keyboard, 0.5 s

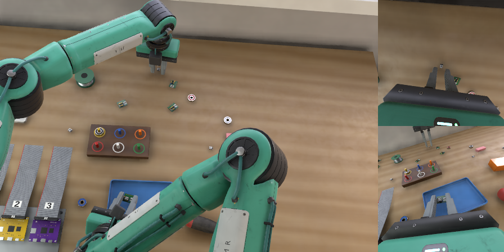R -88 928 290, 21 54 81, 97 0 -25, 24. L -29 942 688, 0 100 2, 99 0 -16, 20. Base. Camera 966, 6 88 47, 100 -6 0

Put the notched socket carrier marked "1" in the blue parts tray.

R> d1 f10 x23
